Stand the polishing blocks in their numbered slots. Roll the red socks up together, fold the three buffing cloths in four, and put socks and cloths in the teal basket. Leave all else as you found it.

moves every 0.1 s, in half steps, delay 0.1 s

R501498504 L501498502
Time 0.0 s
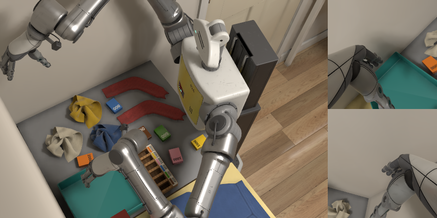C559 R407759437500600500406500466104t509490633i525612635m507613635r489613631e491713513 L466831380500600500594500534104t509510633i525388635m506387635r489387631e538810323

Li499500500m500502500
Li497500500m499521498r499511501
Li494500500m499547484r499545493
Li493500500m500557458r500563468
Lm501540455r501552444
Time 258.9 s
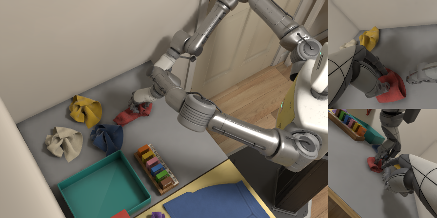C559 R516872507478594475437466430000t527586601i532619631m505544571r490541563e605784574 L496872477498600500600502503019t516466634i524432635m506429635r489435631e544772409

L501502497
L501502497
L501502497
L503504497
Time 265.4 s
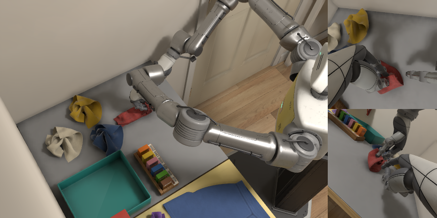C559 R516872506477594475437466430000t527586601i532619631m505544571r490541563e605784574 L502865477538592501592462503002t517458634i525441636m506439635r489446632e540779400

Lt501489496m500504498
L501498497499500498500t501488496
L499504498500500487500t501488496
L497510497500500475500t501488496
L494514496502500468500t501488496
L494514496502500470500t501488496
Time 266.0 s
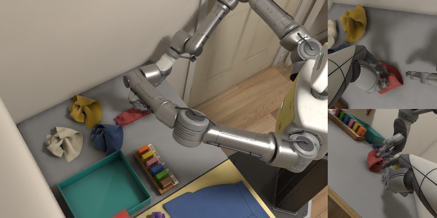C559 R516872507477594475437466430000t527586601i532619631m505544571r490541563e605784574 L502866477546589501589454503001t517458634i525441636m506440635r489446632e540784402

L495510497502500480500t501488496
L497506499501500489500t501488496
L497504497t501488496
L497506497499500498500t501488496
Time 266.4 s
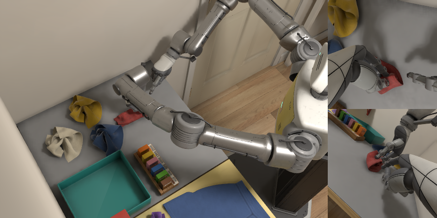C559 R515872507478594475437466430000t527586601i532619631m505544571r490541563e605784574 L501868477559580502580441503001t517458634i525441635m506440635r489446632e539792404

L497506497499500498500t501488496
L497506497t501488496
L497506497t501488496
L497504497501500504500t501488496
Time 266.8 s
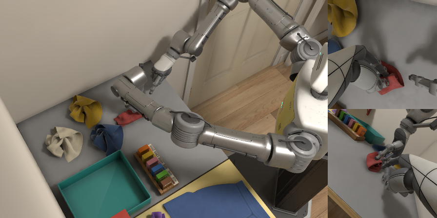C559 R515872507478594475437466430000t527586601i532619631m505544571r490541563e605784574 L500870476561579502579439503001t517458634i525441635m506440635r489446632e539794406

L495504497t501488496
L495502497500500506500t501488496
Lt501488496
Lt501488496
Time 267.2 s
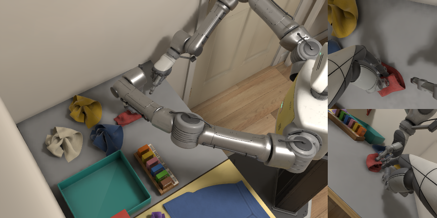C559 R516872506478594475437466430000t527586601i532619631m505544571r490541563e605784574 L499871476559581502581441503001t517458634i525441635m506440635r489447632e539794406

Lt501488496
Lt501488496
Lt501488496
Lt501488496
Lt501489497
L505496496501500508500t501492497i499504498m500502499r500498500
L508494497501500515500t500498499i499500499m500500499r500494500
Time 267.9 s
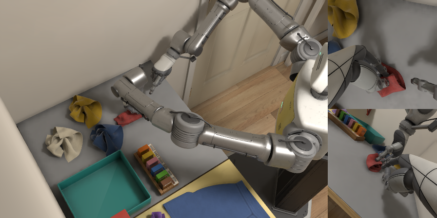C559 R515872507478594475437466430000t527586601i532619631m505544571r490541563e605784574 L499871476558582502582442503001t517458634i525442635m506440635r489446632e539794406

L506492498t499503500i500496500m500497500r500491500
Lt500502500i500498500m500499500
L501496497t499506500i500494500m500496500r500493500
Lt500503500i500498500m500498500r500497500
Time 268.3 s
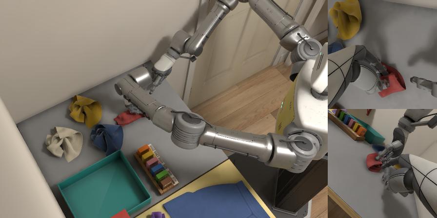C559 R516872507477594475437466430000t527586601i532619631m505544571r490541563e605784574 L499870476553585502585447503007t517461634i525438635m506438635r489438632e539791403

L503496497t499504500i500495500m500495500r500496500
L504494499t500501500i500498500m500498500r500498500
L501494497501500508500t499504500i500496500m500496500r500496500
L499496498499500517500t500502500i500499500m500499500r500498500
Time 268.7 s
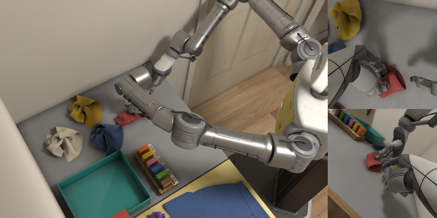C559 R516872506478594475437466430000t527586601i532619631m505544571r490541563e605784574 L499870476552585502585448503015t516465634i525433635m506433635r489433632e539790403

L499498498500500519500t499504500i500496500m500496500r500496500
L499496498499500517500t500502500i500498500m500498500r500498500
L497496497499500517500t499505500i500495500m500495500r500495500
L495498497499500517500
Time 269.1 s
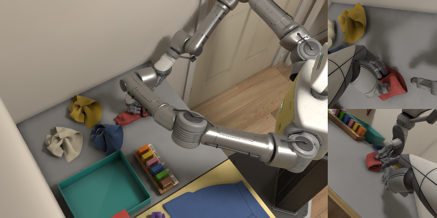C559 R516872506478594475437466430000t527586601i532619631m505544571r490541563e605784574 L498870476541591501591459503023t515469634i525430635m506430635r488429632e539786402

L499500498499500522500e505478509
L502498499498500526500
L504498499499500528500
L502500499499500530500t500501500i500499500m500499500r500499500
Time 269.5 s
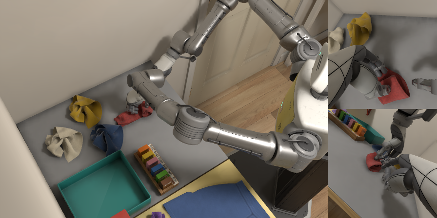C559 R515872506478594475437466430000t527586601i532619631m505544571r490541563e605784574 L497870476528596501596472503029t515472634i525427635m506427635r488426632e541780402

L501502497499500530500
L502502499499500528500t500501500i500499500m500499500
L504498499498500526500
L504496499498500526500t500501500i500499500m500499500r500499500
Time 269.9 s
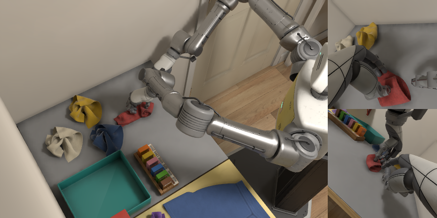C559 R516872506478594475437466430000t527586601i532619631m505544571r490541563e605784574 L496871476506600500600494503031t515473634i525426635m507426635r488425632e543773405

L506498498498500526500
L506498498500500525500t500501500i500499500m500499500
L506498498499500523500t500501500e514486535
L506498498499500522500
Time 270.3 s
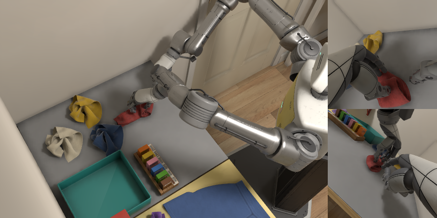C559 R516872507478594475437466430000t527586601i532619631m505544571r490541563e605784574 L496871476488599500599512503033t514474634i525425635m507425635r488424632e545769411

L503498497498500513500
hold
hold
hold
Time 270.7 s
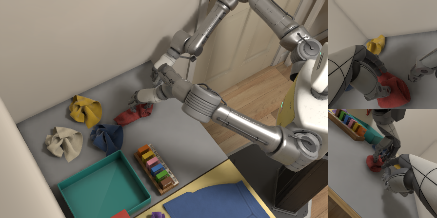C559 R516872507478594475437466430000t527586601i532619631m505544571r490541563e605784574 L496870476481598500598519503034t514475634i525424635m507424635r488424632e547767415

hold
hold
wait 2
L502494499501498496500t500501500i500499500m500499500r500499500
L504490499499498492500
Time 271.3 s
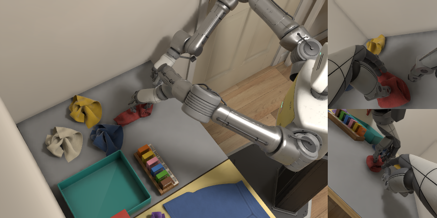C559 R516872507477594475437466430000t527586601i532619631m505544571r490541563e605784574 L496871476481598500598519503034t514475634i525424635m507424635r488424632e547767415

L504486499501500489500
L504484499500500487500
L504484499502500487500
L504486499502500487500t500501500i500499500m500499500r500499499
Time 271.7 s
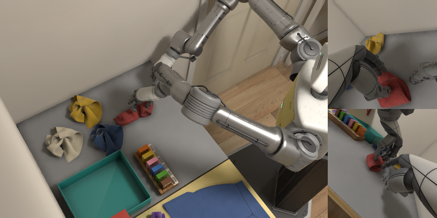C559 R516872506478594475437466430000t527586601i532619631m505544571r490541563e605784574 L497868476489599499599511503036t514475634i525424635m507423635r488423632e547766412

L508490497
L515496499500500500500t500501500i500498500m500498500r500498500
L517498501t500501500m500499500
L518498502499500504500t500502500m500499500r500498500
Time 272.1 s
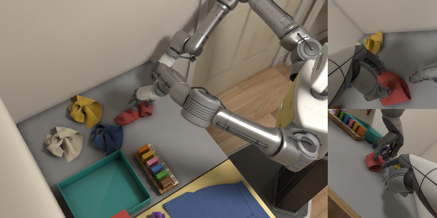C559 R515872506478594475437466430000t527586601i532619631m505544571r490541563e605784574 L499867477493600500600507503038t514476634i525422635m507422635r488422631e547765410

L517498501
L519498500i500499500m500499500
L517498501501500502500m500499500
L517498501501500504500t500501500i500498500m500498500r500499500
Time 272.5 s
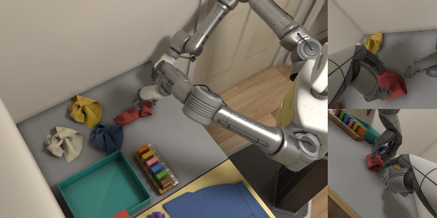C559 R516872507478594475437466430000t527586601i532619631m505544571r490541563e605784574 L502867477491600499600509503041t514478634i525421635m507421635r488420631e548764412

L517498501
L516498499499500503500t500502500r500499500
L516500499499500503500r500499500
L515500501
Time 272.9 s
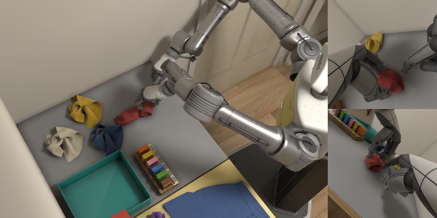C559 R516872507478594475437466430000t527586601i532619631m505544571r490541563e605784574 L505867478489599499599511503043t514479634i525419635m507419635r488419631e549763413

L511498501501500502500
hold
hold
hold
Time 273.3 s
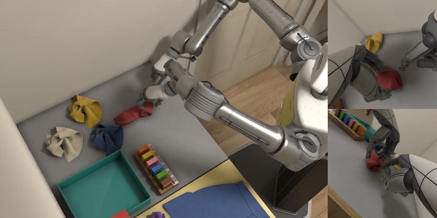C559 R516872507478594475437466430000t527586601i532619631m505544571r490541563e605784574 L506867478488599499599512503044t514480634i525419635m507419635r488419631e549762414

hold
L503504497501500502500
L507508496500500506500t500499500
L509510495499500509500
L507510496499500511500r500501500
L507510496499500511500i500501500m500501500
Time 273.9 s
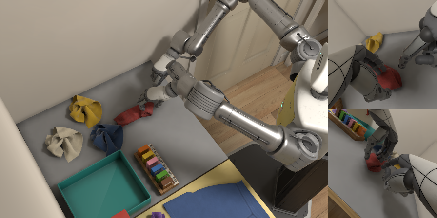C559 R516872506478594475437466430000t527586601i532619631m505544571r490541563e605784574 L507868478484599499599516503044t514479634i525419635m507419635r488419631e549762416

L509512495499500511500t500499500
L507510496500500513500t500496500i499502500r500504500
L507510496501500510500t500499500i500501500m500501500r500501500
L503510497t500498500i500501500r500503500
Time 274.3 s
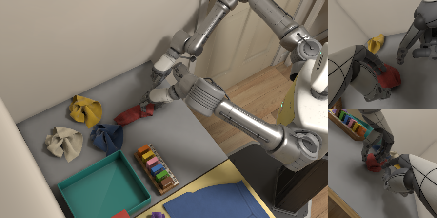C559 R516872507478594475437466430000t527586601i532619631m505544571r490541563e605784574 L508871477477597499597523503041t514477634i525420635m507420635r488420631e550764420

L501510497500500500500t500494499i500504500m500502500r500505500
L499508498501500496500t500498500i500503500m500503500r500502500
L499506498501500496500t500498500m500501500r500503500
L497504497t500494499i500503499m500502499r500503500
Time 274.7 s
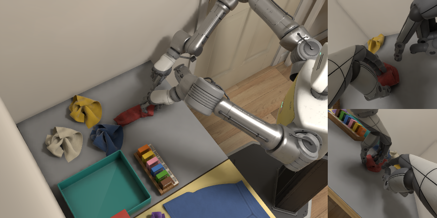C559 R516872507478594475437466430000t527586601i532619631m505544571r490541563e605784574 L508873477475597499597525503035t515473634i525423635m507422635r488425631e550765421

L499502496499500503500t500499500i500503500m500503500r500503500
L499500496499500504500t500498500i500504500m500504500
L497500499500500506500t500498501m500504501r500502500
L497500497500500506500i500504500m500504500r500502500
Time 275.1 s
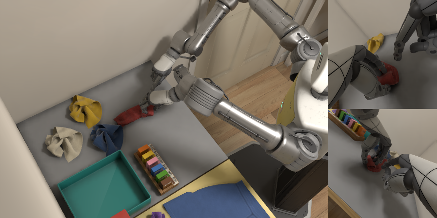C559 R516872507477594475437466430000t527586601i532619631m505544571r490541563e605784574 L507874477475597499597525503029t515471634i525426635m507425635r488427631e550766421

L497500497500500506500t501496500i500504500m500505500r500504500
L497500499501500508500i500504500m500505500
L497500499501500510500t500496499i500501500m500501500r500504500
L499502498499500511500t501492498i499503499m500501499r500504500
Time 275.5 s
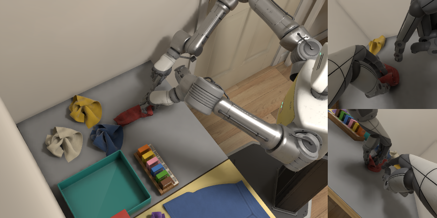C559 R516872507477594475437466430000t527586601i532619631m505544571r490541563e605784574 L506874477470595499595530503020t516467634i525431635m507431635r488431631e550766423

L499502496499500511500t501489497i499505498m500502499
L499500496t500491498
L497500499t500495499
L497498497t499497499i500502500
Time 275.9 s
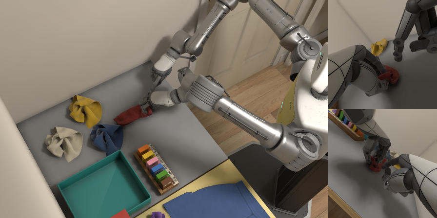C559 R516872507477594475437466430000t527586601i532619631m505544571r490541563e605784574 L505874477464593499593536503008t517458632i524435634m507433634r488435631e551767425

L497500497t499497499i500503500m500501500r500501500
Lt499497499
Lt499497499m500502500r500501500
Lt500496499i500503499r500501500
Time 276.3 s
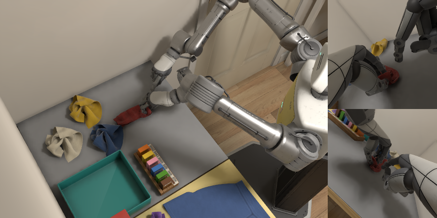C559 R516872506477594475437466430000t527586601i532619631m505544571r490541563e605784574 L505874477464593499593536503007t517457632i524435634m507434634r488436631e551768425

Lt500496499
Lt500496499r500501500
Lt500496499m500502500
Lt500496499
Lt500495499r500501500
Lt500495498i499504499
Lt500495498r500501500
Lt500495498
Lt500495498
Lt500495498
Lt500495498
Lt500495499
Lt500495499
Lt500495498
Lt500495498m500502499r500501500
L499498498499500498500t500495498
L495492497501498489500t500495499
L492486496501498478500t500495499e492488471
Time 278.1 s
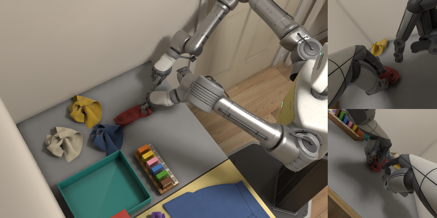C559 R516872507477594475437466430000t527586601i532619631m505544571r490541563e605784574 L505874477465594499594535503005t517457632i524436634m507435634r488439631e551768425

L491484497502498474500t500495498
L493482498502498474500t500494498
L495482497502498474500t500495498i500504499
L495482497502498474500t500495498
